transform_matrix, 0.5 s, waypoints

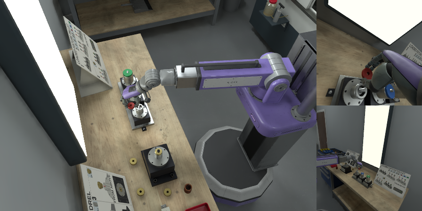R 702 -126 1002, 1 0 -100, 94 -34 1, 30, tips 15 24 122, 24 68 123, 6 70 123, -8 28 66, -17 31 57. Base. Camera 767 658 2092, -15 -56 -82, -97 26 0
matrix: 0.342 0.940 0.008 0.702 0.940 -0.342 -0.003 -0.126 0.000 0.008 -1.000 1.002; gripper: 0.030; thumb: 0.015 0.024 0.122; index: 0.024 0.068 0.123; middle: 0.006 0.070 0.123; ring: -0.008 0.028 0.066; little: -0.017 0.031 0.057
base: 0.000 0.000 0.000

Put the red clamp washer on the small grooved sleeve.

matrix: 0.342 0.940 -0.002 0.662 0.940 -0.342 0.001 -0.126 0.001 -0.002 -1.000 1.010; gripper: 0.014; thumb: 0.019 0.057 0.109; index: 0.021 0.052 0.119; middle: 0.006 0.053 0.116; ring: -0.008 0.029 0.063; little: -0.016 0.031 0.057
